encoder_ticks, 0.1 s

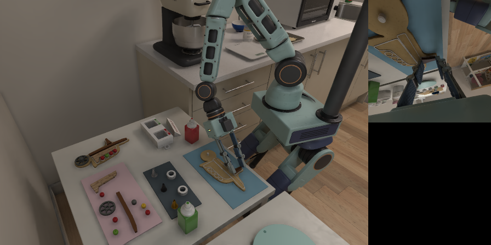R joints 33 36 37 137 29 31 -133, 289 166 38, -23 57 -79, -95 -32 5, 36. Torso joints 282. Base. Camera 631 734 703, -21 -77 -60, -96 27 -1
2420,2462,2469,3603,2375,2398,531,36,282,0,0,2048

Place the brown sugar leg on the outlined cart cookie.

2420,2462,2467,3600,2372,2402,532,31,282,0,0,2048
